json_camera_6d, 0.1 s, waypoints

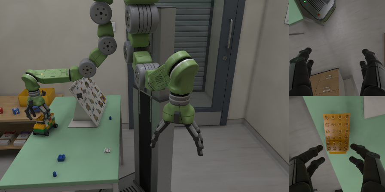R -620 128 1409, -1 91 42, 98 9 -18, 71, tips 18 -43 145, 18 44 149, -18 42 144, -18 -42 144. L 103 155 755, 1 92 39, 96 10 -26, 126, tips 18 74 147, 18 -74 147, -18 -74 147, -18 74 147. Base. Camera 1507, 0 -92 -40
{"right": {"position": [-0.620, 0.128, 1.409], "rotation": [0.198, -0.414, 0.888, 0.980, 0.093, -0.175], "gripper": 0.071, "thumb": [0.018, -0.043, 0.145], "index": [0.018, 0.044, 0.149], "middle": [-0.018, 0.042, 0.144], "ring": [-0.018, -0.042, 0.144]}, "left": {"position": [0.103, 0.155, 0.755], "rotation": [0.276, -0.379, 0.883, 0.961, 0.103, -0.256], "gripper": 0.126, "thumb": [0.018, 0.074, 0.147], "index": [0.018, -0.074, 0.147], "middle": [-0.018, -0.074, 0.147], "ring": [-0.018, 0.074, 0.147]}, "base": [0.000, 0.000, 0.000]}

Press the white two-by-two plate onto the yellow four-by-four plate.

{"right": {"position": [-0.619, 0.118, 1.405], "rotation": [0.199, -0.414, 0.888, 0.980, 0.093, -0.176], "gripper": 0.068, "thumb": [0.018, -0.042, 0.144], "index": [0.018, 0.042, 0.144], "middle": [-0.018, 0.042, 0.144], "ring": [-0.018, -0.042, 0.144]}, "left": {"position": [0.104, 0.155, 0.755], "rotation": [0.276, -0.379, 0.883, 0.961, 0.105, -0.255], "gripper": 0.126, "thumb": [0.018, 0.074, 0.147], "index": [0.018, -0.074, 0.147], "middle": [-0.018, -0.074, 0.147], "ring": [-0.018, 0.074, 0.147]}, "base": [0.000, 0.000, 0.000]}
